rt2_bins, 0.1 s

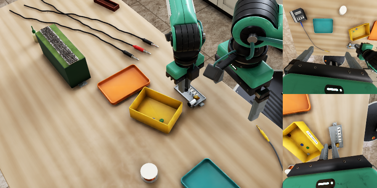R 635 -4 68, -1 0 -100, -99 -15 1, 13. L 667 234 308, 0 0 -100, 0 -100 0, 110. Camera 1021 541 886, -25 -57 -79, -88 47 -7

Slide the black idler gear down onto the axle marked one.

0 120 128 123 128 128 127 235 128 128 128 128 128 128 0
